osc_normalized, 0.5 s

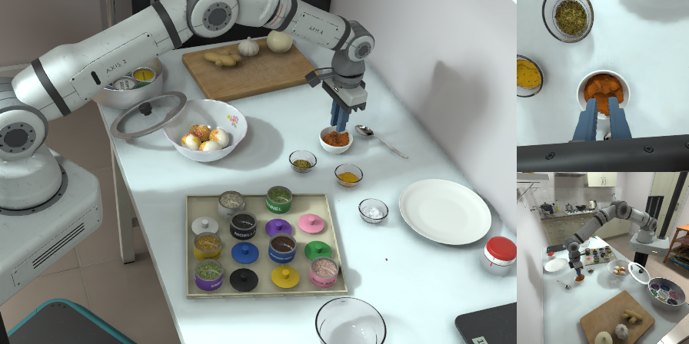R 684 -341 75, 0 0 -100, 46 89 1, 14. Base. Camera -519 -874 1086, 63 39 -67, 57 -82 7

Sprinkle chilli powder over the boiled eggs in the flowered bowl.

[-0.049, 0.029, -0.199, 0.000, 0.000, 0.000, 0.75, 0.000, 0.000, 0.000]
